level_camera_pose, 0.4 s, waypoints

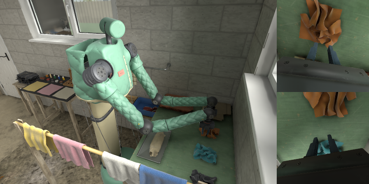R 499 1074 1020, 2 100 -1, 97 -2 -24, 30. L 581 1074 1174, 2 100 -1, -92 2 38, 32. Base. Camera 1974, -3 53 85, 100 6 0
R625768505502600499597498476030 L645768543502600499408502538032 B500500500

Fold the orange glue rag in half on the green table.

R650772513500600500598500482030 L668772543500600500407500537032
